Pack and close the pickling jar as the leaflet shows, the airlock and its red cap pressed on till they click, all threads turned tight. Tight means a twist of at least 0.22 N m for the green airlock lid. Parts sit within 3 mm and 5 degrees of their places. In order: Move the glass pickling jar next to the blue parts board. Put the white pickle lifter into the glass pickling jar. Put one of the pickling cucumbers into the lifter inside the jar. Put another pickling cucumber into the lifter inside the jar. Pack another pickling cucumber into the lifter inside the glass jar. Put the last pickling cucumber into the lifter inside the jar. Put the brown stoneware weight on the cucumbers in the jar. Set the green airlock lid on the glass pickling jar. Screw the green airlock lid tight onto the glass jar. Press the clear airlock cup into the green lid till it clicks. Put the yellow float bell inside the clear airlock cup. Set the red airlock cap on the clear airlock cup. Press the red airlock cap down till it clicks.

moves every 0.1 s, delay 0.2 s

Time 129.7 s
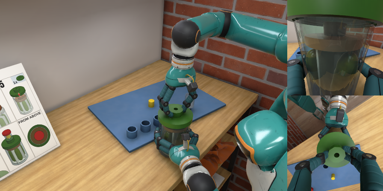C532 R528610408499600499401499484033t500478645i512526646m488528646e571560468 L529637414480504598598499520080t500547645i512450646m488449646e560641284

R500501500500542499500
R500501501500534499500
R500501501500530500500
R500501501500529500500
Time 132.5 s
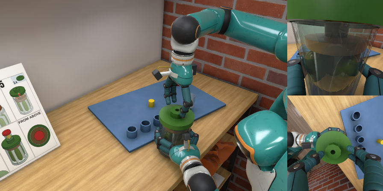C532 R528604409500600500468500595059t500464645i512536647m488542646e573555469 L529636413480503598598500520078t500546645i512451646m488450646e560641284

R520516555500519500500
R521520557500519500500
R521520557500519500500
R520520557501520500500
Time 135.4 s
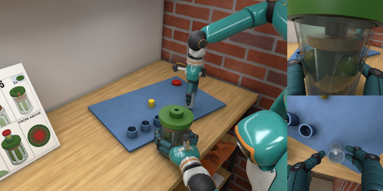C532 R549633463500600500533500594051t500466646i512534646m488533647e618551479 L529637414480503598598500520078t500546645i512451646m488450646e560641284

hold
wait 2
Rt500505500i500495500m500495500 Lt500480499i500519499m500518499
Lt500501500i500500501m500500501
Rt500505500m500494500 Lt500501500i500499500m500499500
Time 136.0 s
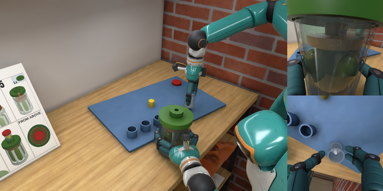C532 R549632463500600500533500594051t500466646i512533646m488533647e618550479 L529637414480503598598500520078t500546645i512451646m488450646e560641284

Rt500505500i500495500m500494500 Lt500502500i500498500m500498500
Rt500505500m500494500 Lt500502500i500498500m500497500
Rt500505500i500496500m500494500 Lt500508500i500494500m500494500
Rt500502500i500496501m500499500 Lt500519500i500484500m500485500
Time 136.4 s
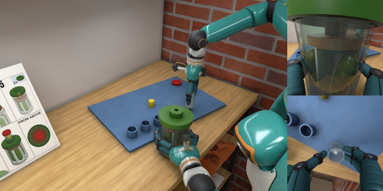C532 R549632463500600500533500594038t500472646i512528646m488526647e618550479 L529637414480503598598500520085t500549645i512447646m488447646e560641284

Rt500500499i500496500 Lt500522501i500483500m500482500
Rt500505498i500498499m500495498 L500500500t500514501i500485500m500486500
Rt500514496i500492498m500488497 Lt500509500m500493500
Rt500518495i500490497m500486496
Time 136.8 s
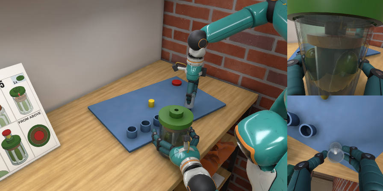C532 R550632463500600500533500594035t500473646i512525647m488525647e618550479 L529638413480503598598500520122t500570646i512431647m488430646e560641284

Rt500516495i500489497
hold
Rm500486496
hold
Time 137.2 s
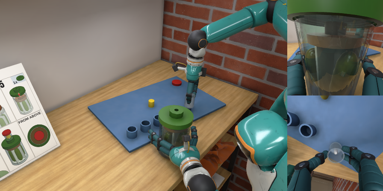C532 R549632463500600500533500594032t500476645i512525646m488524647e618550479 L529638413480504598598500520126t500575645i512426647m488426646e560641284

hold
R500487499500499500500 L503500490
R499475496500497500500 L505500479
R496466483500491500500e497487498 L508500469
R492464468500485499500 L509500462
R488461458501479500500 L510498457
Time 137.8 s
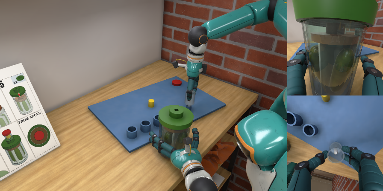C532 R549626462500600500530500595032t500476645i512525646m488524647e619547478 L530638407480504598598500520126t500575645i512426647m488426646e562641276

R487462453500476500500t500516495i500488496 L510495457
R487461450500474500500 L510491461
R487462450500474500500t500518494i500486496m500484495 L509489467
R486462450500475500500t500520492i500485495m500482494 L506491475
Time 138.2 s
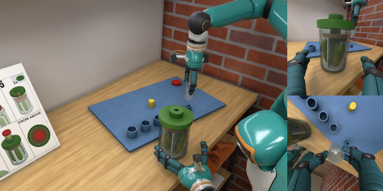C532 R544609444500600500498500600031t500476645i512524646m488524647e607548478 L534636389480504598598500520126t500575645i512426647m488426646e566638258

R486463451500475499500t500521492i500484495 L504493482
R488469455500478499500 L502496491
R490477460500482500500m500482494
R492491470500489500500
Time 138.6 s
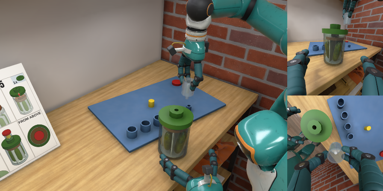C532 R537593422500600501461499592031t500476645i512524646m488524647e585548474 L536633379480504598598500520126t500575645i512426647m488426646e568635250

R494503480500495500500
R497506490
hold
R501500500499500500500
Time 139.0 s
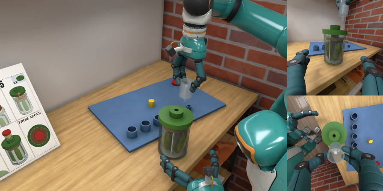C532 R534590411500600501448499586031t500476645i512524646m488524647e575549470 L536633379480504598598499520126t500575645i512426647m488426646e568635250

hold
hold
hold
hold
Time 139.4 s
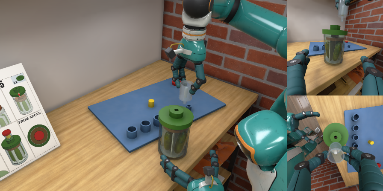C532 R534590411500600500448500586031t500476645i512524646m488524647e575549470 L536633379480503598598500520126t500575645i512426647m488426646e568635250

hold
R499501501
hold
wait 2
R493503495
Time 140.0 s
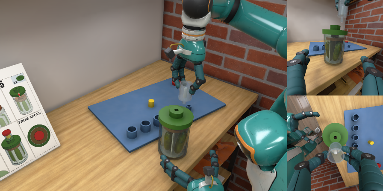C532 R534591411500600500449500586031t500476645i512524646m488524647e575549470 L536633379480504598598500520126t500575645i512426647m488426646e568635250

R486506492
R485507492
R489507494
R495508496
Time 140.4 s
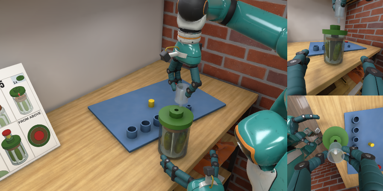C532 R529593409500600500449500586031t500476645i512524646m488524647e571551468 L536633379480504598598500520126t500575645i512426647m488426646e568635250

R499509499
R500509500
R500510500
R500510500
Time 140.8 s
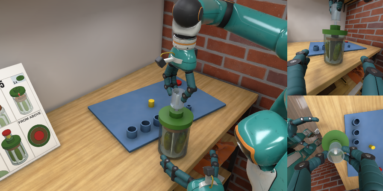C532 R528596408500600500449500586031t500476645i512524646m488524647e570553467 L536633379480503598598500520126t500575645i512426647m488426646e568635250

R500509500
hold
hold
hold
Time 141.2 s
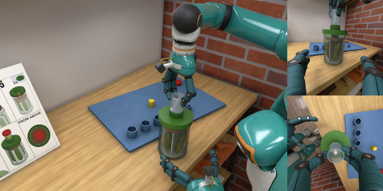C532 R528599408500600500448500586031t500476645i512524646m488524647e570555467 L536633379480503598598500520126t500575645i512426647m488426646e568635250

R500505500t500529487i500476491m500474491
R500507500t500534483i500473489m500471488
R500509500i500472489
R500511501m500470488 L499500500
R500513501t500534482i500473490m500471488
R500515501
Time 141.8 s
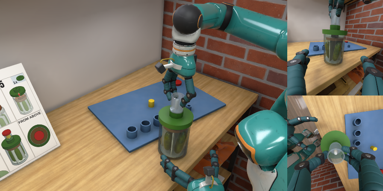C532 R528600408499600500449499586030t500477644i512524646m488523646e570555467 L536633379480503598598500520126t500575645i512426647m488426646e568635250

R500514501
R500514501
hold
hold
R500509501
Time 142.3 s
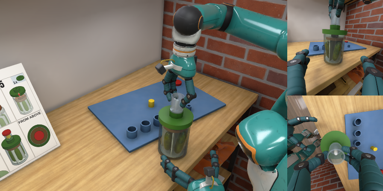C532 R528600408499600500449499586030t500477644i512524645m488523646e570555467 L536633379480504598598499520126t500575645i512426647m488426646e568635249

R500504501
R500500501
R500497501
R500497501
hold
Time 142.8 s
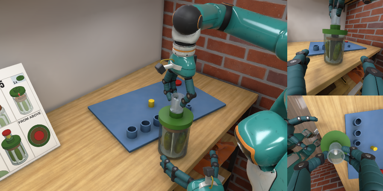C532 R528600408500600500448500586030t500477644i512524646m488523646e569555467 L536633379480504598598499520126t500575645i512426647m488426646e568635250

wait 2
R500499500t500526489i500479493m500477492
R500500500t500509497i500493498m500492498
Rt500499500i500501500m500501500
R500498500t500498500i500502500m500502500
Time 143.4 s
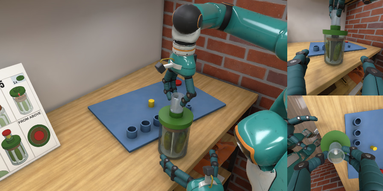C532 R528600408500600500449500586030t500477644i512524646m488524646e570555467 L536632379480503598598500520126t500575645i512426647m488426646e568635250

R500488500t500498500i500503500m500503500
R499477503500501500500t500497500i500504500m500504500
R495477517500507500500t500493500i500506500m500507500
R490484533500514499500
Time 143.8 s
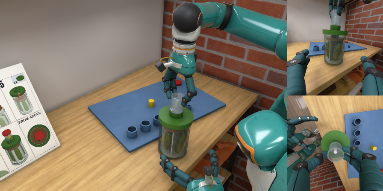C532 R528596408500600500449500586037t500473645i512527646m488526646e570552467 L536632379480503598598500520126t500575645i512426647m488426646e568635250

R486491548500520499500t500496501
R483497556500524500500t500498501
R482501559500525500500i500501500
R482504559500525500500e519497508
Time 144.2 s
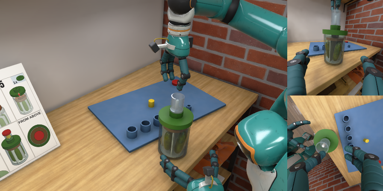C532 R523589424500600500470500595049t500467645i512532646m488532647e579549472 L536633379480503598598500520126t500575645i512426647m488426646e568635250

R482512557500524500500
R483521554501523501500
R487536543501519500500
R491548532501514500500
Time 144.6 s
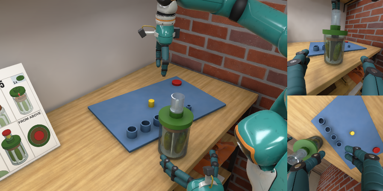C532 R517593449501600499506501600050t500466645i512532646m488533647e585550474 L536632379480503598598500520126t500575645i512426647m488426646e568635250

R493556523500510501500
R494557519500508501500
R495551515501507500500
R496543512501506500500e498515499
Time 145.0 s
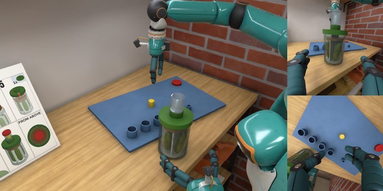C532 R513613463500600499526501597050t500466645i512533646m488533647e586559475 L536633379480504598598500520126t500575645i512426647m488426646e568635250

R497532508
R499523503500501501500
R500512501
hold
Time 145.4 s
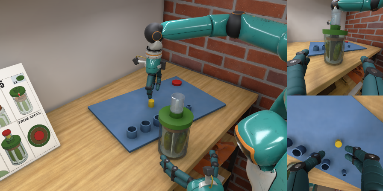C532 R512630467500600500533500595050t500466645i512533646m488533647e585565475 L536633379480504598598500520126t500575645i512426647m488426646e568635250

hold
hold
hold
R499506504t500505500i500496500m500495500
R497513508
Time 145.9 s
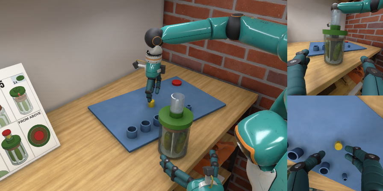C532 R512632468500600500533500594050t500466645i512533646m488533647e585566475 L536633379480503598598500520126t500575645i512426647m488426646e568635250

R498516507t500505500i500496500m500495500
R499514504t500501500i500499500m500499500
R499513502t500509498i500494499m500494499
R500512500t500502500i500497500m500498500
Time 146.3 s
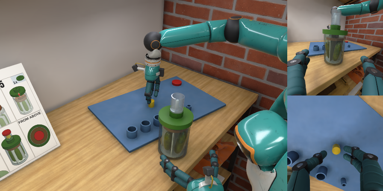C532 R511638470500600500533500594041t500471646i512529646m488528647e585568474 L536633379480504598598500520126t500575645i512426647m488426646e568635250

R500508499t500508498i500494499m500494499
Rt500498501i500500501m500501501
R500500500
Rt500496501
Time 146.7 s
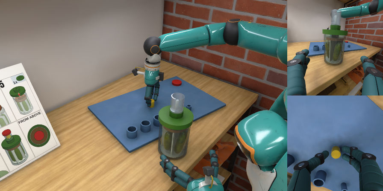C532 R511641470500600500533500594032t500476645i512525646m488525646e584570474 L536633379480503598598500520126t500575645i512426647m488426646e568635250

Rt500504500i500496500m500496500
Ri500495500m500494500
Rt500505500i500495500
Rt500505500i500495500m500494500
Rt500504500i500495500m500494500
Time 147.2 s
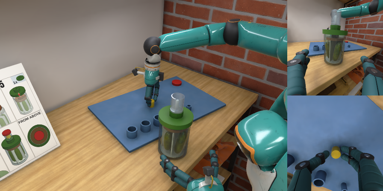C532 R511641470500600500533500594026t500478645i512521647m488521647e584570474 L536633379480503598598500520126t500575645i512426647m488426646e568635250

Rt500505500i500495500m500494500
Rt500499500i500495500m500499499
Rt500499500i500495500
Rt500501500i500499500m500498499
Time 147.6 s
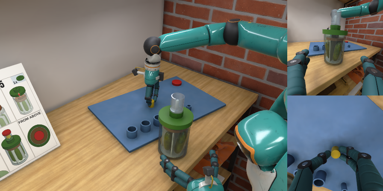C532 R511641470500600500533500594019t500481646i512516647m488517647e584570474 L536633379480503598598500520126t500575645i512426647m488426646e568635250

Rt500506498i500499499m500495499
Rt500507498i500499499
Rt500505498
Rt500505499i500497499m500495499
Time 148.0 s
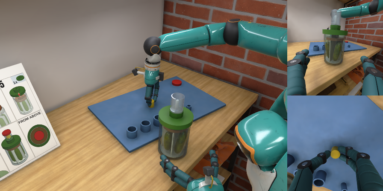C532 R511641470500600500533500594018t500482645i512515647m488517647e584570474 L536633379480503598598500520126t500575645i512426647m488426646e568635250

hold
hold
R500489500t500505498m500494498
R501477498500499500500
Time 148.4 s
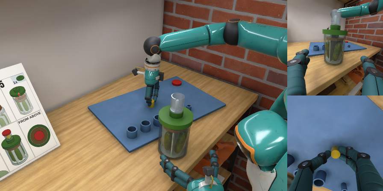C532 R511641470500600500533500594017t500482646i512515647m488517647e584570474 L536633379480503598598500520126t500575645i512426647m488426646e568635250

R504468489500493500500t500506498
R508466478500486499500
R511464469500480499500
R514464464500476500500i500496499
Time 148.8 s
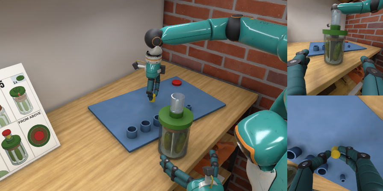C532 R513629465500600500523500597017t500482645i512515647m488517647e586565475 L536633379480503598598500520126t500575645i512426647m488426646e568635250

R515464461499474500500t500507498m500493498e504481502
R515464461499475499500
R515464462500475499500
R515464462500475500500
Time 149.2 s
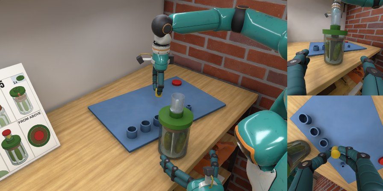C532 R518613449500600500486500599017t500482646i512515647m488517647e587557476 L536633379480503598598500520126t500575645i512426647m488426646e568635250

R515464461500474500500
R515464461500474499500
R514465461500475499500
R514466462499476499500
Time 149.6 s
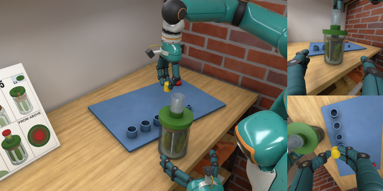C532 R524598432500600501450499586017t500482646i512515647m488517647e584551474 L536633379480503598598500520126t500575645i512426647m488426646e568635250

R513472466499479499500
R511481471500483499500e486485491
R508494477500490499500e491485493
R506503483499496500500e495492496
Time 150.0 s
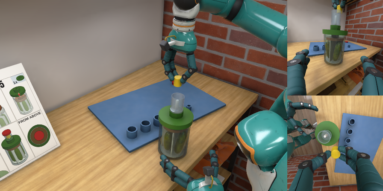C532 R529586417501600501425500567017t500482646i512515647m488517647e577546470 L536633379480503598598500520126t500575645i512426647m488426646e568635250

R503505491499499500500
hold
R500500500
hold
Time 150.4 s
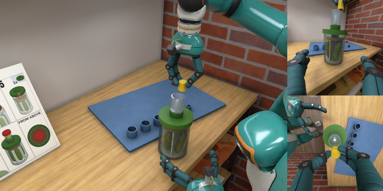C532 R531587412501600500423500563017t500482646i512515647m488517647e575544469 L536633379480503598598500520126t500575645i512426647m488426646e568635250

hold
R495502494498500501500t500505498i500497499
R491504488496500502500t500504499i500498499m500494498
R492505488497500502500t500503499
R496506492498500502500i500499500m500495498
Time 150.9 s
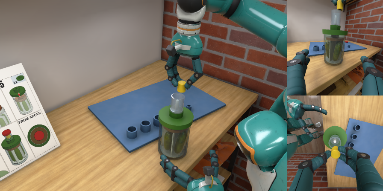C532 R529588410499600497423501564017t500482646i512515647m488516647e574545469 L536633379480503598598500520126t500575645i512426647m488426646e568635250

R499508497t500503499
R499509499m500496499
R500509500i500499500
R500508500t500503499m500497499
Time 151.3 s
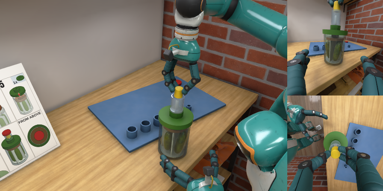C532 R527591408497600496423501564018t500481646i512515647m488516647e573547469 L536633379480503598598500520126t500575645i512426647m488426646e568635250

R500505500
hold
hold
Rt500501500i500499500m500498500
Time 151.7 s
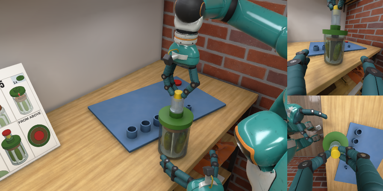C532 R527593408497600496423501564018t500481646i512515647m488517647e573548469 L536633379480503598598500520126t500575645i512426647m488426646e568635250

Rt500499500i500499500m500499500
Rt500498500i500502500m500502500
Rt500497500i500503500m500503500
Rt500497500i500505500m500505500
Rt500494500i500509500m500508500
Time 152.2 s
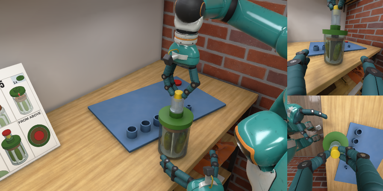C532 R528593408497600496423501564020t500479646i512516647m488517647e573548469 L536633379480504598598500520126t500575645i512426647m488426646e568635250

Rt500496499i500507499m500509500
hold
Rm500502500
Rm500499500
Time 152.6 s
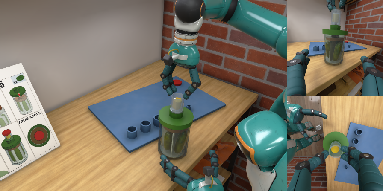C532 R528593408497600496423501564033t500474646i512524647m488525647e573548469 L536633379480503598598500520126t500575645i512426647m488426646e568635250

hold
hold
R500497500
R500491500
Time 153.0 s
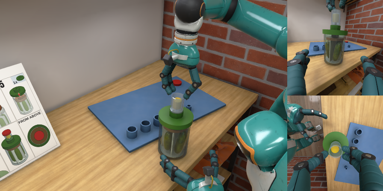C532 R528593408497600496423501564034t500474645i512525646m488525647e573548469 L536633379480503598598500520126t500575645i512426647m488426646e568635250

R500487500
R500488500
R500491500
hold
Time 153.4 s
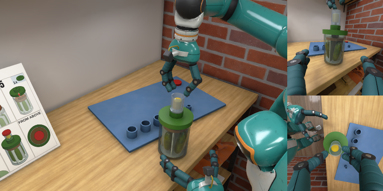C532 R528589408497600496423501564034t500474645i512525646m488525647e573546468 L536633379480503598598500520126t500575645i512426647m488426646e568635250

hold
hold
hold
hold
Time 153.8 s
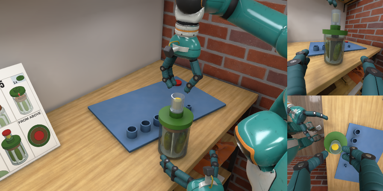C532 R528588408497600496423501564034t500474645i512525646m488525647e573545468 L536633379480503598598500520126t500575645i512426647m488426646e568635250

hold
hold
hold
hold
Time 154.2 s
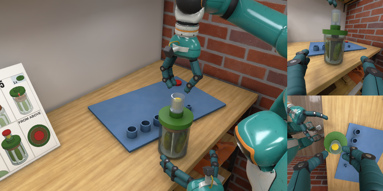C532 R528588408497600496423501564034t500474645i512525646m488525647e573545468 L536633379480503598598500520126t500575645i512426647m488426646e568635250

R498497502498501498500t500494500i500507500m500507500
R496495504495502495500t500487500i500513500m500513500
R493500507493504491500
R491507510491505488500
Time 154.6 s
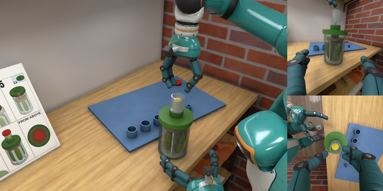C532 R527587408499600493423504564040t500471645i512528646m488528647e573546468 L536633379480503598598500520126t500575645i512426647m488426646e568635250

R490511512490506486500 L500500500
R489512512489507485500
R490512510490506486500
R492512508493505489500
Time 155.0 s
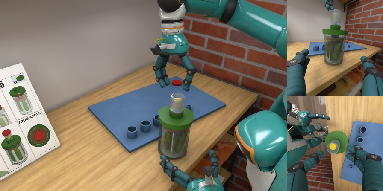C532 R524590412516596479431526568059t500461645i512537646m488537646e572551469 L536633379480504598598500520126t500575645i512426647m488426646e568635250

R495514505496503493500
R498514502498501497500
R500509501
R500503500
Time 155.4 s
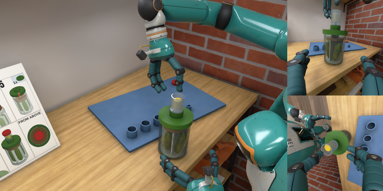C532 R521595415527590467441543568059t500461645i512537646m488538646e570556468 L536632379480504598598500520126t500575645i512426647m488426646e568635250

hold
hold
hold
R499504499
R499508498
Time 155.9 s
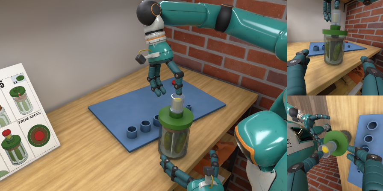C532 R521597415527590467441543568059t500461645i512537646m488538646e570556468 L536632379480503598598500520126t500575645i512426647m488426646e568635250

R500508499
R500506499
R500505500
R500504500
